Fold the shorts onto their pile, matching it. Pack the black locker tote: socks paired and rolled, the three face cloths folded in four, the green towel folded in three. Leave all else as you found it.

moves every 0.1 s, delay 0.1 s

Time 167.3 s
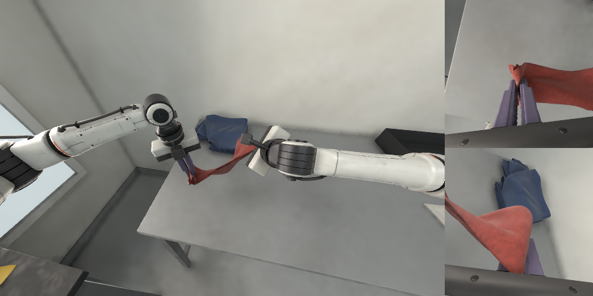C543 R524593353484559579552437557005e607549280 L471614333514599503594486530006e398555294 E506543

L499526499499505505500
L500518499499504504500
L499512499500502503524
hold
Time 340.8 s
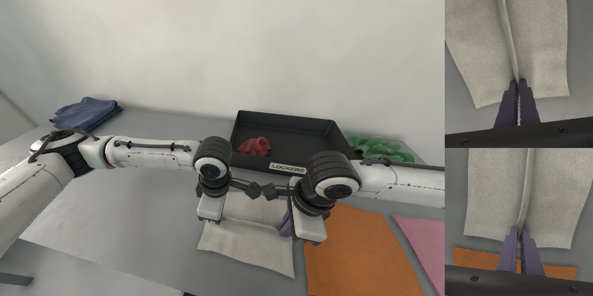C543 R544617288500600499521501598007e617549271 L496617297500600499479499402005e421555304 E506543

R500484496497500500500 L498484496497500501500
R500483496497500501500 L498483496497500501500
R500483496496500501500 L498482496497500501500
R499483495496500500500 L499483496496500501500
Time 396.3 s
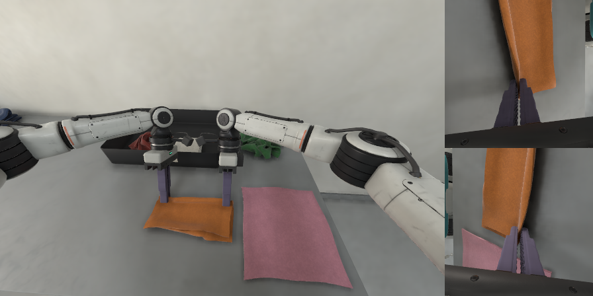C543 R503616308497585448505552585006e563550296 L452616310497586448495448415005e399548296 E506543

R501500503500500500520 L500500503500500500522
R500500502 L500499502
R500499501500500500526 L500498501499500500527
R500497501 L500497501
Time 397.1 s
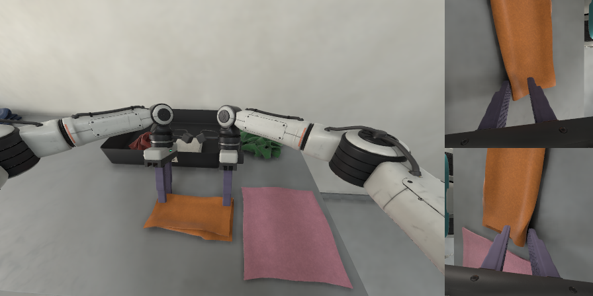C543 R503614310497585448505552585032e562548297 L452614312498586448495448415032e400546297 E506543

R500489508502500500500 L500489508502500500500
R500489509502500500500 L501489508503500500500
R500489508502500500500 L501489508
R500491506 L501491506501500500500
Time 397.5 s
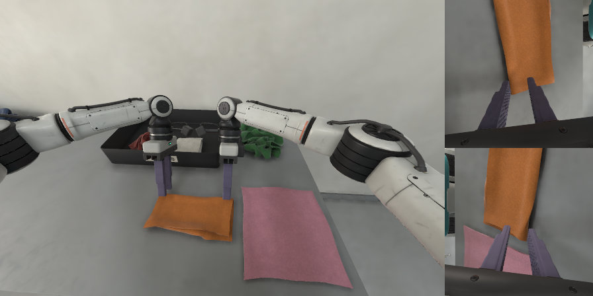C543 R503609313497587451505549587032e562545297 L453609316498587451495451413032e400544297 E506543

R501494504501500500504 L500494504501499500503
R503494502502500499500 L500495502502497502500
R507492500503500499509 L501493499503494504506
R511487498505500500500e521487499 L502489497505489505500e495489498
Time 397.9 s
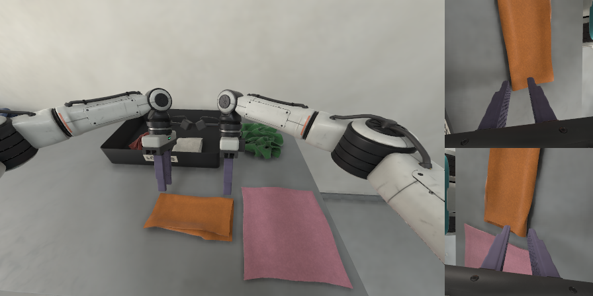C543 R504606315498588453505547588032e563543297 L453606317497588453499453412032e400542297 E506543

R516482497507500500506 L503486497506486506506
R519479496508500500500 L504484496506485506500
R521480497508500500504 L504485495507484506503
R522483497507500499500 L504488495507484506500
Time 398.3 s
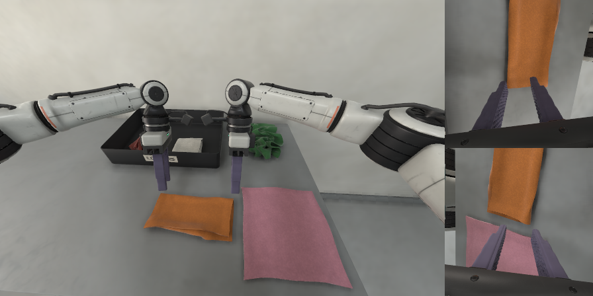C543 R511598313497593464505536593050e577536295 L454600316498592461522463410045e396537295 E506543

R521485495506500499500 L505492495506485506503
R522489494505500499500 L506496495506484505500
R524493494505499499503e525491490 L507499494505484504500
R526494493505499500500 L508500494505484504500
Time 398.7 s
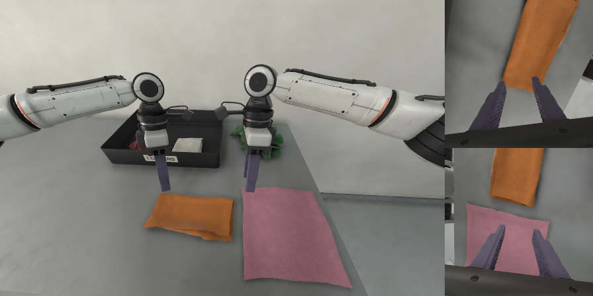C543 R520593312498596472505528596050e586533292 L456597314498595470544474414048e394535294 E506543

R528494491505500500500 L510501493506484504505
R531495489505500499500 L512501492506484504500e499492499
R533495488505500499503 L512501491506483503503
R534494488505500500500 L513501491506483502500
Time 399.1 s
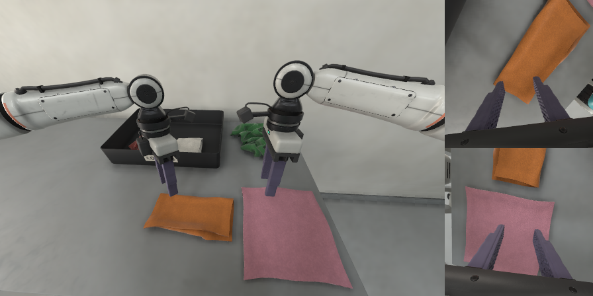C543 R533590308499598481505519598053e600531286 L461598310499598478565484426053e394533293 E506543

R534495487505500500500 L514502491506484502503
R534496487505500499500 L515502491506484502500
R533496487504500499500e528497471 L514502491506483502500
R532496487504500499500 L513502491505483501500
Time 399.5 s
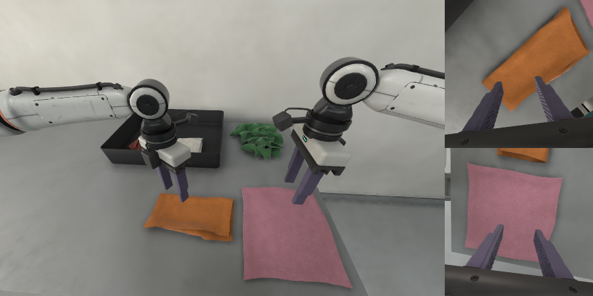C543 R548588302499600490505510599056e614530274 L467598307499599488583494444059e395531294 E506543

R530497487504500499503 L513502491504483501504
R527497488503500499500 L512501492504483500500
R525498490502500499500 L511501494504483500500
R521498492502500500500 L509501494503483500500
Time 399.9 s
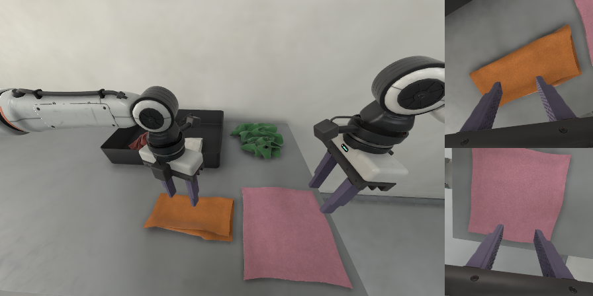C543 R561587297499600497505503600059e625530261 L472599303500600495595499467063e398530296 E506543

R517498493502500500500 L507501495503484500500
R512499495 L505501497502487500500
R507500497501500499500 L503501498501491500500
R503500499 L501501499500495500500
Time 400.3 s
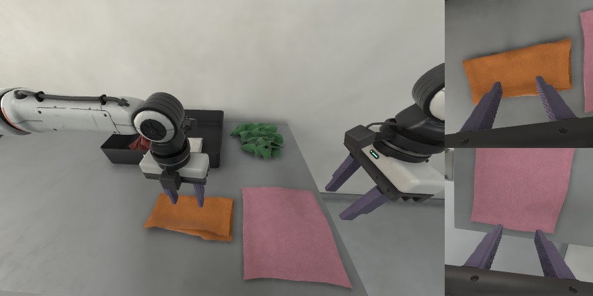C543 R569586294499600500505500600059e630532252 L476599301500600500600500491063e401529298 E506543

hold
L500500500
hold
hold
L500503500
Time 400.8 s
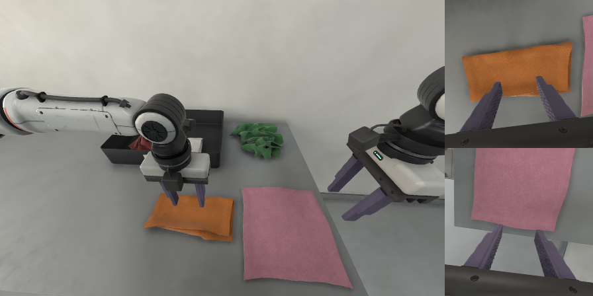C543 R570586293500600500505500600059e630532251 L476600300500600500600500495063e401529298 E506543

L500507500
L501512501e501502501
L501515501
L501518501
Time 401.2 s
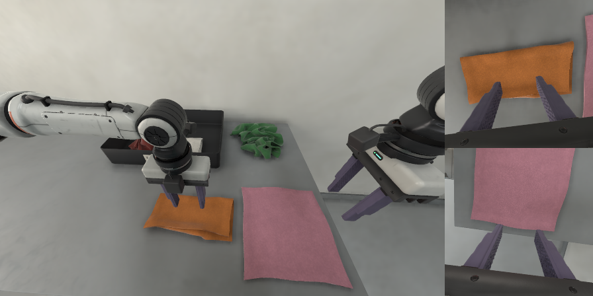C543 R570586293500600500505500600059e630532251 L476603301500600500600500495063e402530298 E506543

L501519500
L500518500
L500516500
L500513500
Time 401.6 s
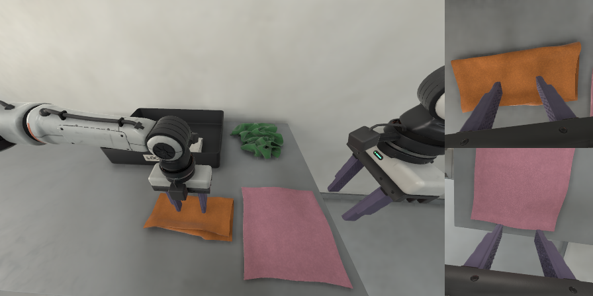C543 R570586293500600500505500600059e630532251 L477611301500600500600500495063e402534299 E506543

L500511500
L500509500
L500507501
L500506500
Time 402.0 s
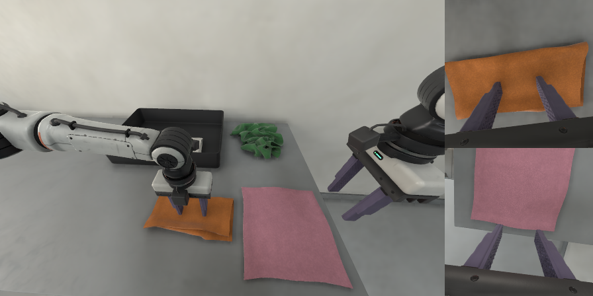C543 R570586293500600500505500600059e630532251 L477616301500600500600500495063e403537299 E506543

L500505500
L500504500
hold
L500502500
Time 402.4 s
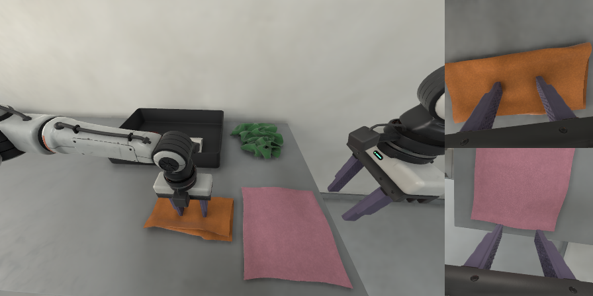C543 R570586293500600500505500600059e630532251 L477618301500600500600500495063e403538299 E506543

hold
hold
L500502500500500500493
hold
hold
L500502500500500500504
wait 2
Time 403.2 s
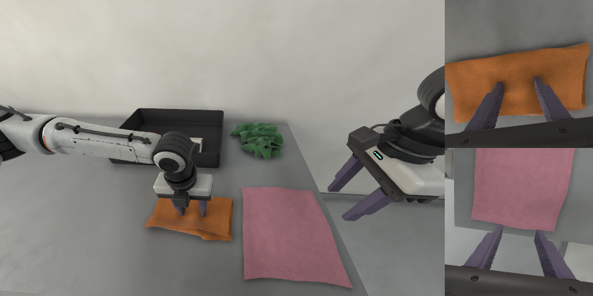C543 R570586293500600500505500600059e630532251 L477618301500600500600500495056e403538299 E506543

R500500500 L500502500500500500494
hold
hold
hold
hold
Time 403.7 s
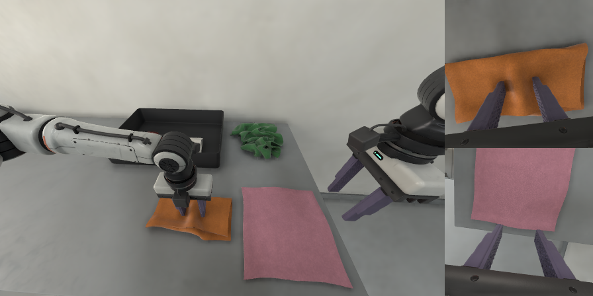C543 R570586293500600500505500600059e630532251 L477618301500600501600500495050e403538299 E506543

hold
L500502500499500500494
hold
L499502500500500500500
